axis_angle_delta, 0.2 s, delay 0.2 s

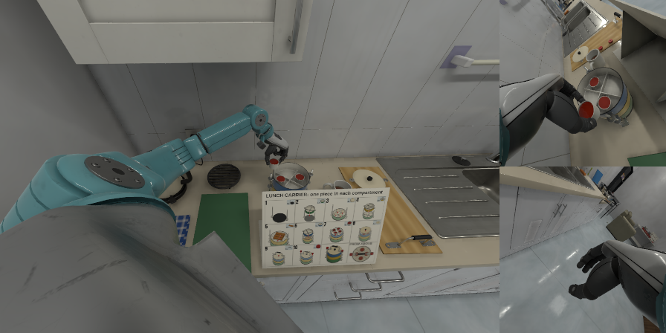R 426 -607 111, -1 0 -100, 86 -50 0, 38, tips 15 20 124, 24 73 125, 7 73 125. L 519 364 231, -10 4 -99, -89 45 11, 22, tips 15 -20 124, 15 -71 126, 7 -44 67. Base. Head 46 45. Camera 82 58 722, 50 51 -70, 72 -70 0

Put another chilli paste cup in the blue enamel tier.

right position: 0.0 0.0 0.0; rotation: 0.71 -0.67 0.22 0.1; gripper: 3.8; thumb: 0.0 0.0 0.0; index: 0.0 0.0 0.0; middle: 0.0 0.0 0.0
left position: 7.1 -2.7 -2.7; rotation: 0.42 -0.89 0.20 0.5; gripper: 0.7; thumb: 0.2 -0.6 -0.1; index: 0.1 0.6 -0.1; middle: 0.0 0.0 0.0
base: 0.0 0.0 0.0
head: -0.1 0.0
